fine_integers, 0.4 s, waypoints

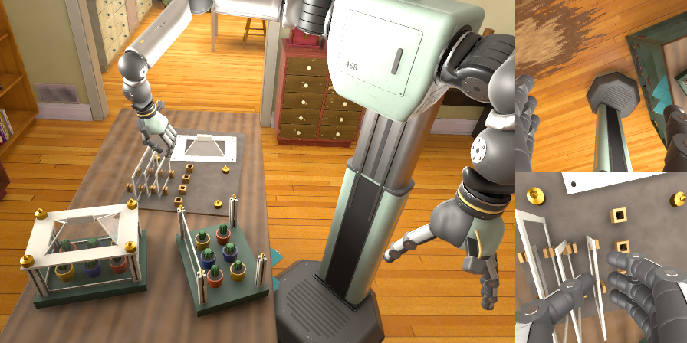R 464 -477 147, -25 3 -97, -64 74 19, 13, tips 0 -16 145, 23 15 146, 0 15 146, -23 15 146. L 448 382 377, -1 0 -100, 40 -92 0, 126, tips 0 76 145, 23 -74 147, 0 -74 147, -23 -74 147. Base. Camera 931 440 847, -56 -56 -61, -74 67 6
46393,-47655,14661,10367,-27211,-1756,1309,0,-1624,14463,2303,1460,14618,0,1455,14615,-2303,1460,14641,44815,38206,37750,-30712,-6467,95,12610,0,7574,14486,2303,-7408,14653,0,-7408,14653,-2303,-7408,14653,0,0,0

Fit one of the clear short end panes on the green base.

46403,-47708,11387,10423,-27156,-1684,1310,0,-1648,14458,2303,1407,14610,0,1404,14608,-2303,1527,14632,44843,38186,37755,-30716,-6469,97,12610,0,7576,14485,2303,-7410,14652,0,-7410,14652,-2303,-7410,14652,5,-14,-1
